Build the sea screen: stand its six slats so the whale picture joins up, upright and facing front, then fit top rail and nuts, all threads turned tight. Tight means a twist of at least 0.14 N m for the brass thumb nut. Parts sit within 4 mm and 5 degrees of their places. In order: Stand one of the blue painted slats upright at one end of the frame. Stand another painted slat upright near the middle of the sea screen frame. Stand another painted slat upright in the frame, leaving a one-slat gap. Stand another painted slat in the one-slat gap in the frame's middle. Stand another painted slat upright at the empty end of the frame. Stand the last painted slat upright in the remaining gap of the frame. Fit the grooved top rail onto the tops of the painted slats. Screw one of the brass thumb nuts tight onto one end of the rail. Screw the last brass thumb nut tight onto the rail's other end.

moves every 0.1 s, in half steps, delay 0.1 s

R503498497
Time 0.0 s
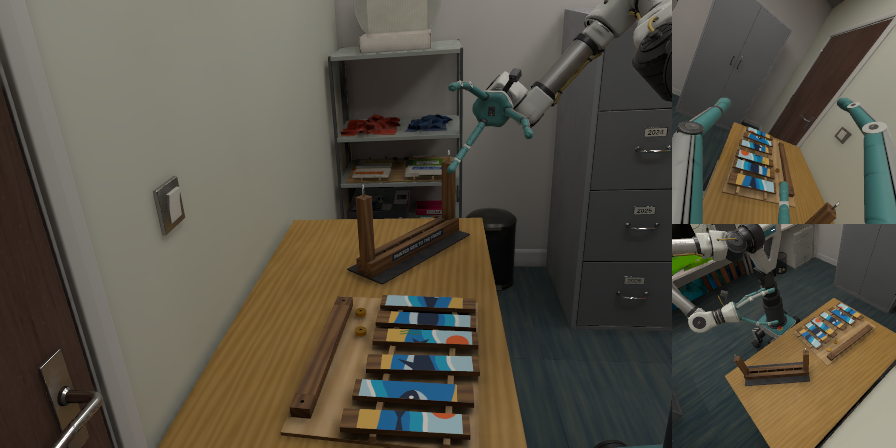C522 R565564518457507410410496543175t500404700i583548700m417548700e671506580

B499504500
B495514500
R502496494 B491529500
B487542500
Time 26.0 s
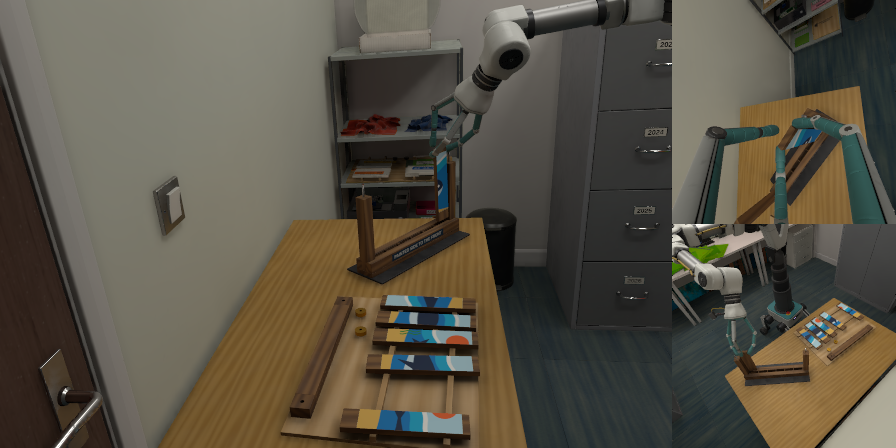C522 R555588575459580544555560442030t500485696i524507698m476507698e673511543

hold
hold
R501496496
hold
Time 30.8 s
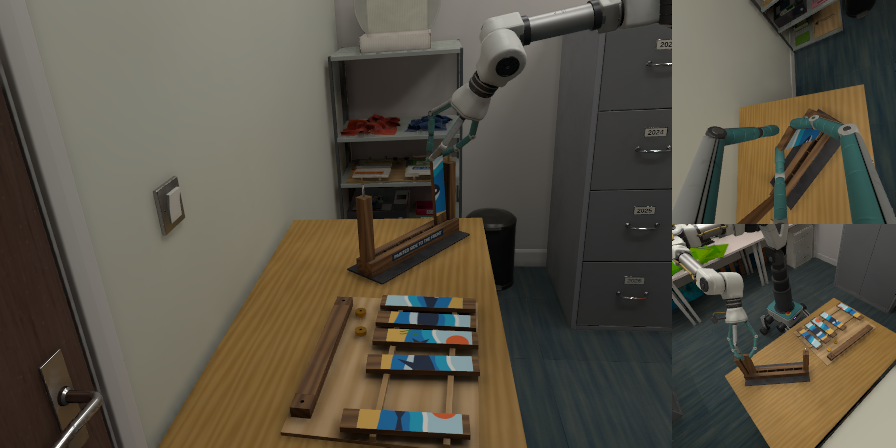C522 R554591577459580544554560441030t500485696i522505697m475506698e671512543

R502496501
R502490501
R504484501
R504478501
R503476499
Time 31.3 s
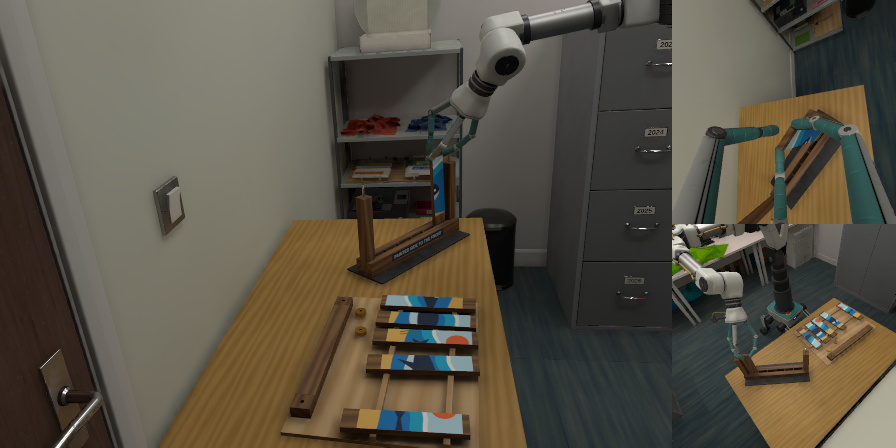C522 R554590577459580544554560441030t500485696i522507698m475506699e671512543

R503478497
R501484496i485498496
hold
hold
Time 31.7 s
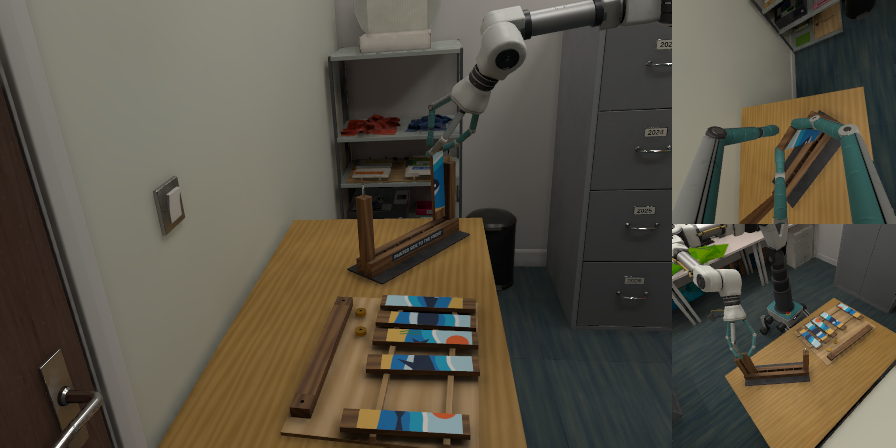C522 R554588577459580544554560441030t500485696i522506698m475506699e672511543

hold
hold
hold
hold
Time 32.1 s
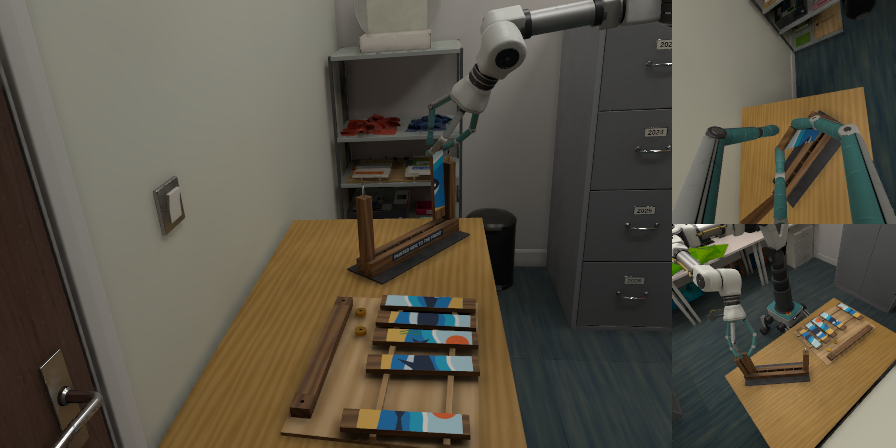C522 R554587577459580544554560442030t500485696i522506698m475506699e672511543

hold
hold
hold
hold
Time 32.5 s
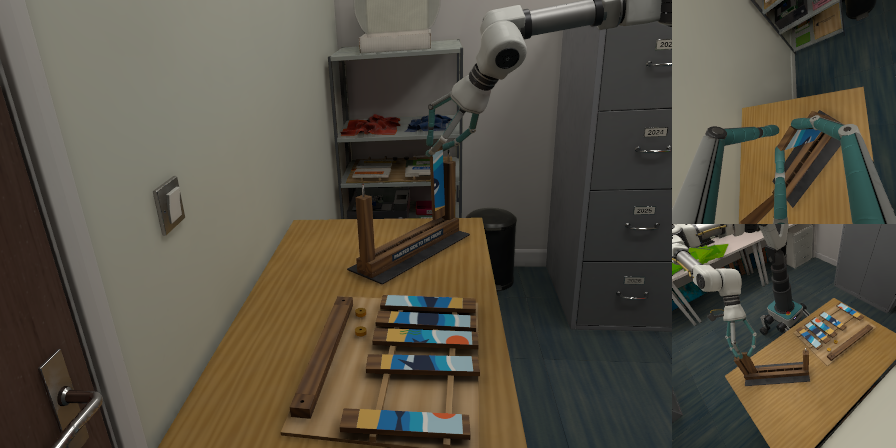C522 R554587577459580544554560442030t500485696i522506698m475506699e672511543

hold
hold
hold
hold
